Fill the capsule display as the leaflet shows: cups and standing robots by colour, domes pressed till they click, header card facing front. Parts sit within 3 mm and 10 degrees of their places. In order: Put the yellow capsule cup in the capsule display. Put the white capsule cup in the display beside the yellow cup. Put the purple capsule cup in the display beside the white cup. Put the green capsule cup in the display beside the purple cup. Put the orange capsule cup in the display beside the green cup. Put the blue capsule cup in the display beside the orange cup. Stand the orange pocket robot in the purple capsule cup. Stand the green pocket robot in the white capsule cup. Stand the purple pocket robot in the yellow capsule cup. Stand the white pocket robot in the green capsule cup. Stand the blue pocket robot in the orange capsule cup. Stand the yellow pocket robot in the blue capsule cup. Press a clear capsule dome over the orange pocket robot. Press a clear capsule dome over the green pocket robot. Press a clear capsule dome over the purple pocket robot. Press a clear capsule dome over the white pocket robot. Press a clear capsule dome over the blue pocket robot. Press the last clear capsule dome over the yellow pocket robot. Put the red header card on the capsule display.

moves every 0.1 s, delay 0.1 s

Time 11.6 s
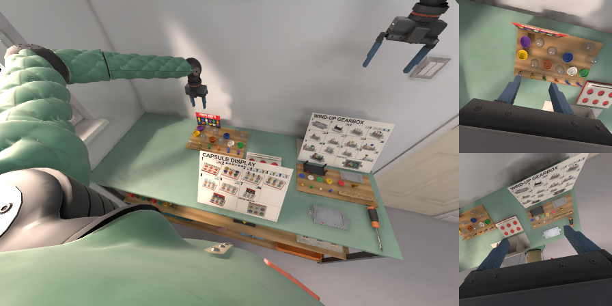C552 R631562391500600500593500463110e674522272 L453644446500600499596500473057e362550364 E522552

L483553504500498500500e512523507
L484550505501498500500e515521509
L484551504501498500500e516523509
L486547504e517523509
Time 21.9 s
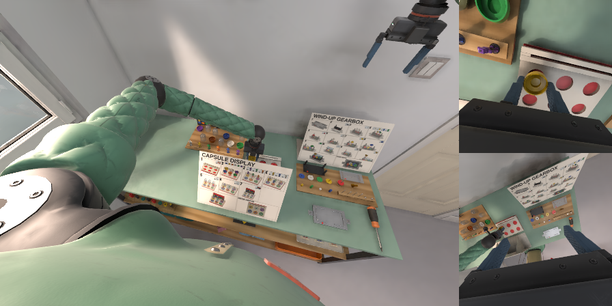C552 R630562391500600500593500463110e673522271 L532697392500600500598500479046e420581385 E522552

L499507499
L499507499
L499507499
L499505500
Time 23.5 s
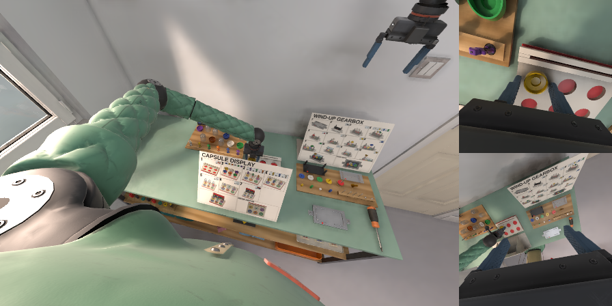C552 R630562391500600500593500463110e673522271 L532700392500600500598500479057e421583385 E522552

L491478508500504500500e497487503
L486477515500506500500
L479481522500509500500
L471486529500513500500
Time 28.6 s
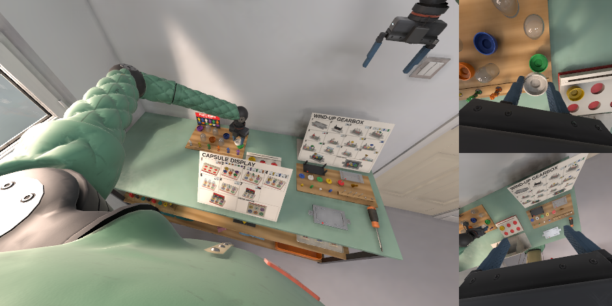C552 R631562391500600500593500463110e674522271 L513687417500600500583500444046e405570384 E522552

L540496467500488500500e537510507
L539501468500488500500e536513505
L539506467500488499500e539517504
L537509469500489499500e539517503
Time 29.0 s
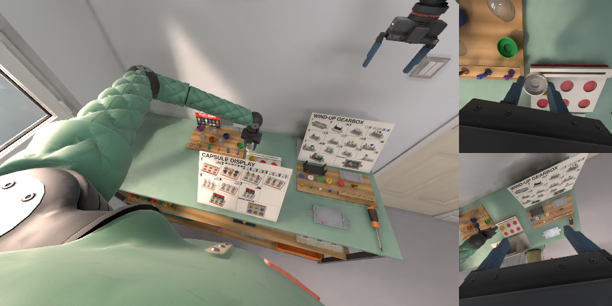C552 R630562391500600500593500463110e673522271 L531686403500600500592500460046e417572386 E522552

L534512471500490500500
L531514475500490500500
L524514480500492499500
L518512484500494499500
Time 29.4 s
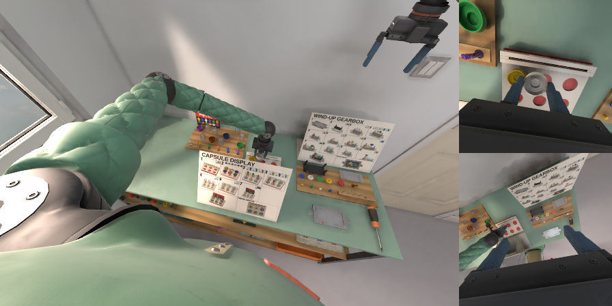C552 R630562391500600500593500463110e673522271 L545692392500600500597500474046e430578387 E522552

L510508491
L504506495500499500500
hold
hold
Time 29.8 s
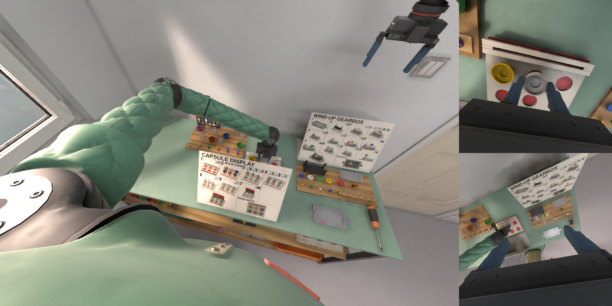C552 R630562391500600500593500463110e673522272 L549696389500600500598500478046e436583387 E522552

L499498499
hold
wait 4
L498499500
hold
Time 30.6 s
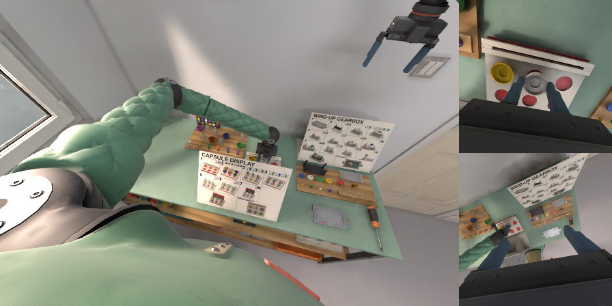C552 R630562391500600500593500463110e673522272 L549696389500600500598500478046e436583386 E522552

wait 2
L499500499
L499502499500499500500
L498504499
L498506499e509505499
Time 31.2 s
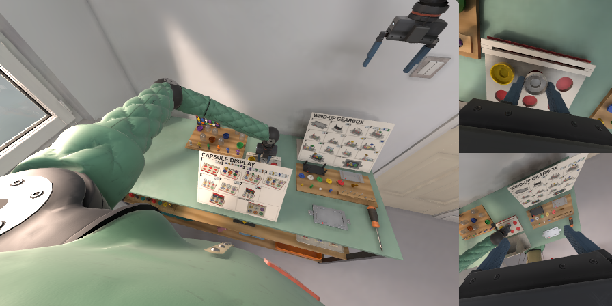C552 R630562391500600500593500463110e673522272 L549697389500600500598500479046e436583386 E522552

L499508499
L500507499
L499506499
L498503500
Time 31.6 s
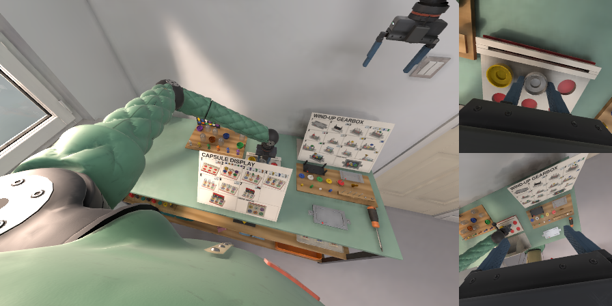C552 R630562391500600500593500463110e673522272 L549700388500600500598500479046e437585386 E522552

hold
hold
hold
L499499499500500500511
hold
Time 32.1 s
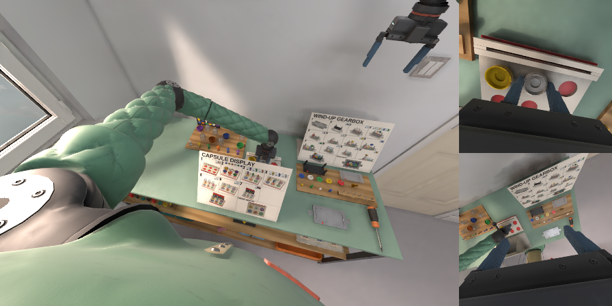C552 R630562391500600500593500463110e673522272 L549701389500600500598500479046e437585386 E522552

hold
L499499499
L499497499
L499492499
L498485500
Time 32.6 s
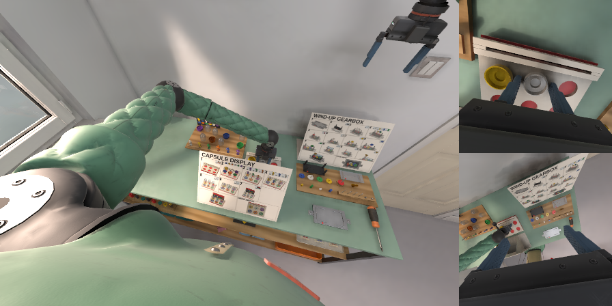C552 R630562391500600500593500463110e673522271 L549701388500600500598500479057e437585386 E522552

L496478501
L492474505501501500500
L486472509501502500500e489484503
L477476515502502499500e482484502
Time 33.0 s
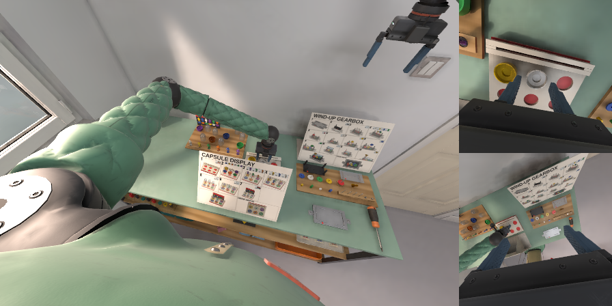C552 R630562391500600500593500463110e673522271 L548693389500600500598500478057e434581387 E522552

L470482520502503499500e476488500
L462490526502503499500e471492498
L458495529502504499500e468495496
L453498533503504499500e468496495
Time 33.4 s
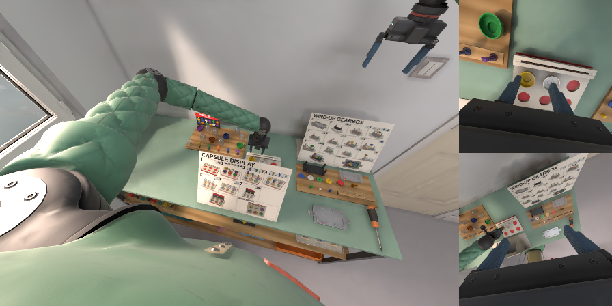C552 R630562391500600500593500463110e673522272 L536686398501600503597499475057e422574387 E522552

L454500531503504499500e469496494
L454500532503504499500e470497493
L454501532503504499500e471498492
L454500532503504499500e474498492
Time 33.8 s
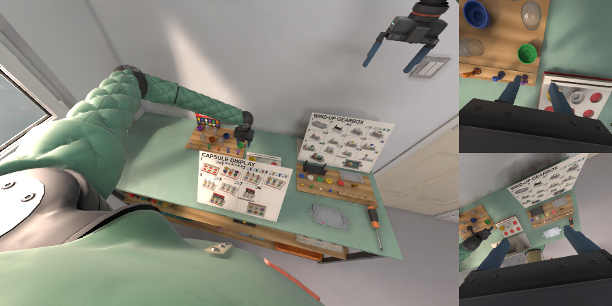C552 R630562391500600500593500463110e674522271 L517686412503600507595499468057e405571384 E522552

L454500531503504499500e474498491
L454499531504504499500e476499491
L454500532504504499500e478500491
L455500532503505499500e482501492
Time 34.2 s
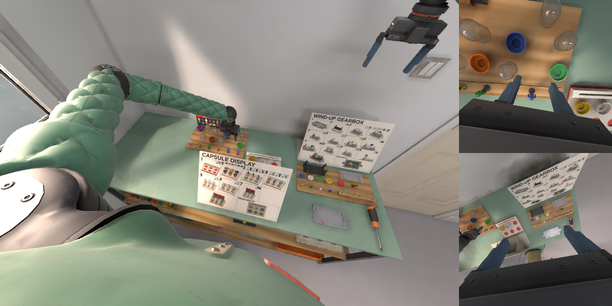C552 R631562391500600500593500463110e674522271 L497687426506599511593499463057e391568379 E522552

L455500531503504499500e483500492
L455499531503504498500e484501492
L454499532503504499500e487502493
L456499531503504499500e490503494
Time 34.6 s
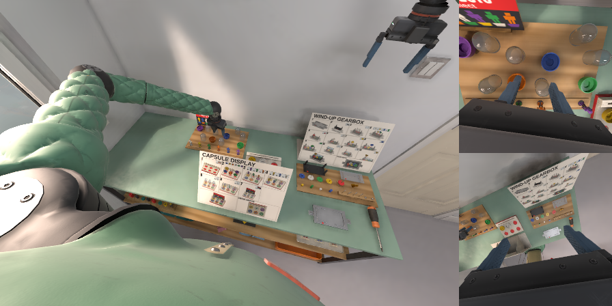C552 R631562391500600500593500463110e674522271 L475687442509598515590498456057e378566373 E522552

L454499532504504499500e489504493
L456499530504504499500e494505496
L459499528503504499500
R501499498 L463499526503504499500
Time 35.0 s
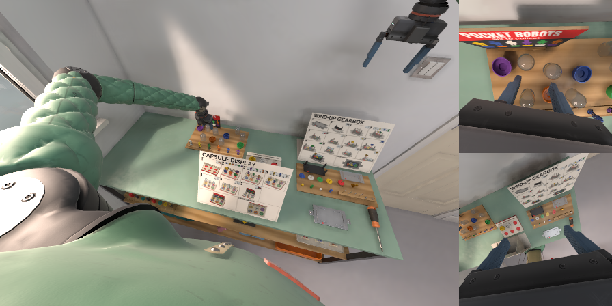C552 R631562391500600500593500463110e674522271 L459688454511598519587499451057e372566369 E522552

L469500521
L479498514502502500500
L486497509
L492498504
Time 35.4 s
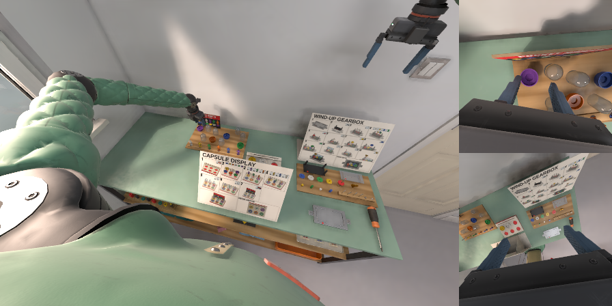C552 R631562391500600500593500463110e674522271 L445688464514597521585500447057e369568366 E522552

L498498500501500500500
hold
hold
L500498499
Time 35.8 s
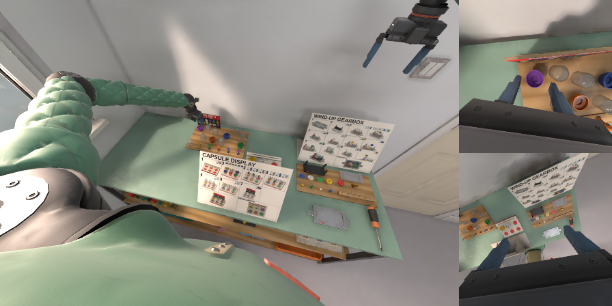C552 R631562391500600500593500463110e674522271 L443688465514597522585500447057e368568366 E522552

hold
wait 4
L502497498
hold
L502497498
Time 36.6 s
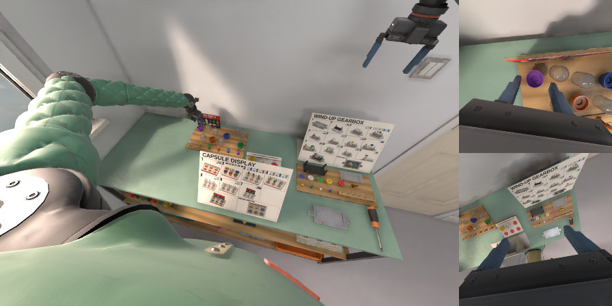C552 R631562391500600500593500463110e674522271 L443688465514597522585500447057e368568366 E522552

Le511502507
hold
hold
L500501498
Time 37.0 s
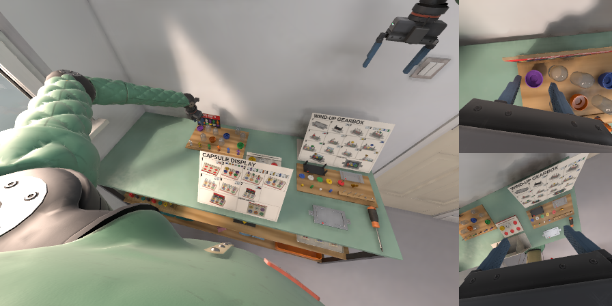C552 R631562391500600500593500463110e674522271 L444688465514597522585500447057e369567367 E522552

L500505498
L500511498
L501517499
L501520499
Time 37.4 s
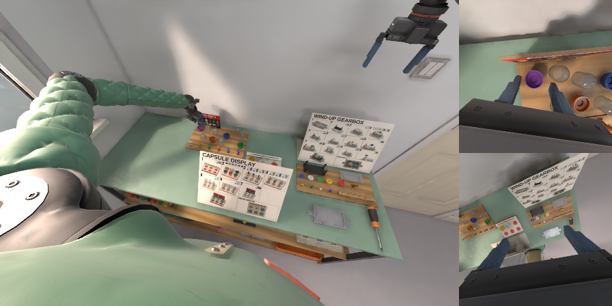C552 R631562391500600500593500463110e674522271 L444691465514597522585500447057e369569367 E522552

L501519499
L500516498
L500510498
L500504498e513507506
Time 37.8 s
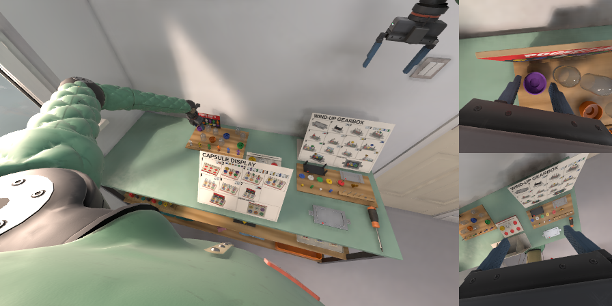C552 R631562391500600500593500463110e674522271 L444700465514597522585500447057e373574368 E522552

Le512505506
hold
L501498498500500500482
hold
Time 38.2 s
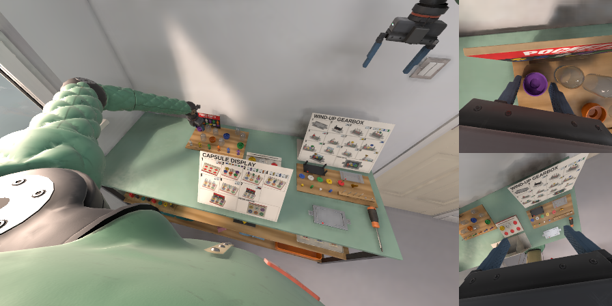C552 R631562391500600500593500463110e674522271 L444702465514597522585500447057e373574369 E522552

hold
L500498499
hold
hold
L500494498500500500490
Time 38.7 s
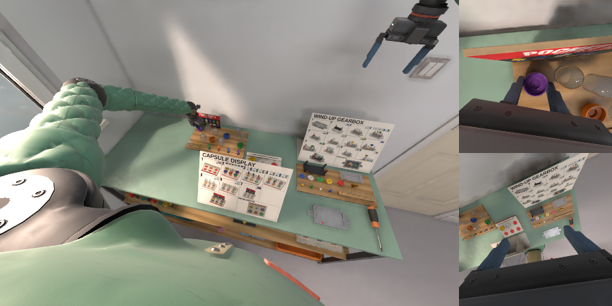C552 R631562391500600500593500463110e674522271 L444702465514597522585500447046e373574368 E522552

L500488498
L501479498
L503471498
L507466494e500487503
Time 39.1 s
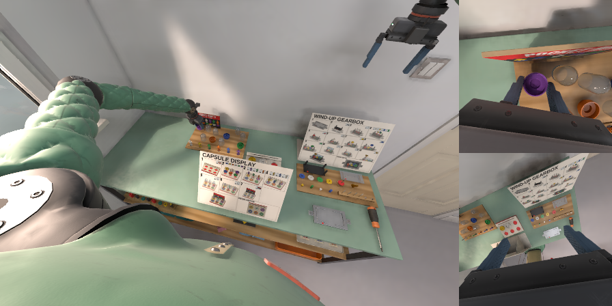C552 R631562391500600500593500463110e674522271 L444696464514597522585500447046e372572368 E522552

L513465490500499500500
L522470485500498500500
L530476480500497500500
L538485474499497500500
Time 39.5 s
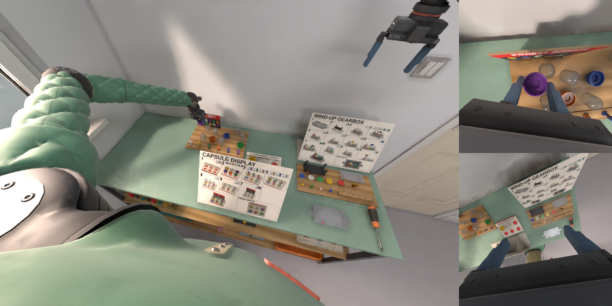C552 R631561391500600500593500463110e674522271 L451683460514596523586500448046e368565367 E522552

L543491472499497500500e519499512
L546495470500497500500e523501514
L547496468500496500500e524503514
L547496468500496500500e527505515
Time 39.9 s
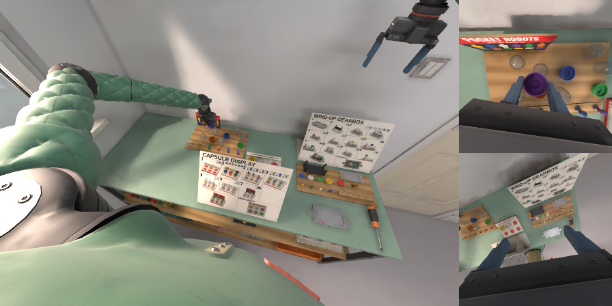C552 R631562391500600500593500463110e674522271 L469680448513596523588500453046e372564369 E522552

L548496468500496500500e530507516
L547496468500497500500e531506516
L547496468500497500500
L548495468500496500500
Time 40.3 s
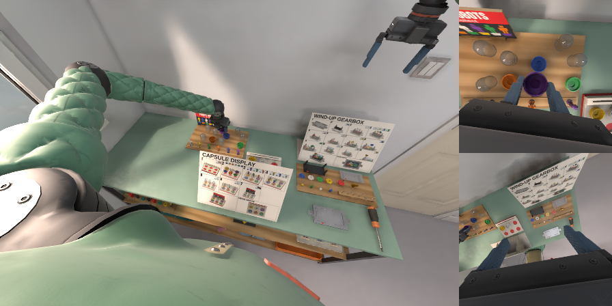C552 R631562391500600500593500463110e674522272 L489679435511597524591500458046e380564374 E522552

L548496468500496500500e536509515
L546497468500497500500e539508515
L547496468500496500500e542509515
L547497468500496500500e541512513
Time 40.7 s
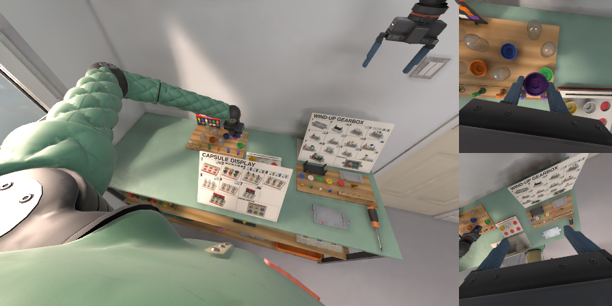C552 R631562391500600500593500463110e674522271 L509678422510597524593500463046e392567380 E522552

L546497469500497500500e543512512
L546499469500497500500e546513511
L545502469500496500500e548513510
L544507470500496500500e547518507
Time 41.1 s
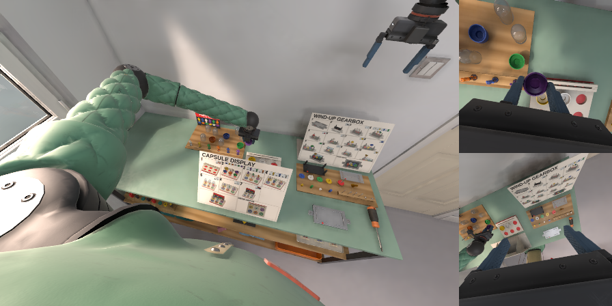C552 R630562391500600500593500463110e674522271 L529678409508597525595500468046e408570385 E522552

L544511470500497500500e549520505
L542517471500497499500e548523502
L541520472500496499500e549524500
L538521473500496500500e548526497
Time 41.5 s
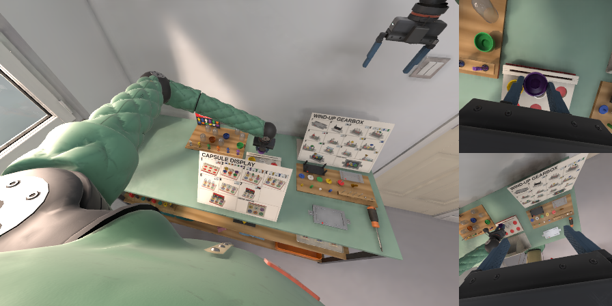C552 R630562391500600500593500463110e673522271 L548685397507597525596500474046e426577387 E522552

L536520475e545523496
L530518479500498499500
L523512485
L515508488500499500500
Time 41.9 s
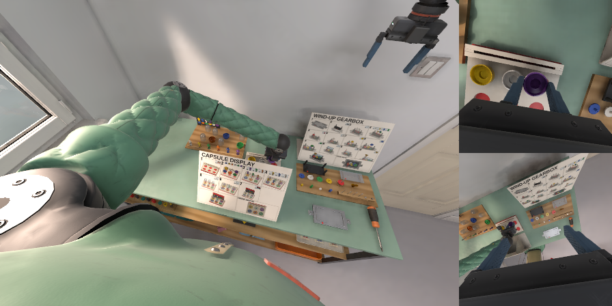C552 R630562391500600500593500463110e673522272 L563693388506597525597500478046e443586386 E522552

L508504493501499500500
L503501496
hold
hold
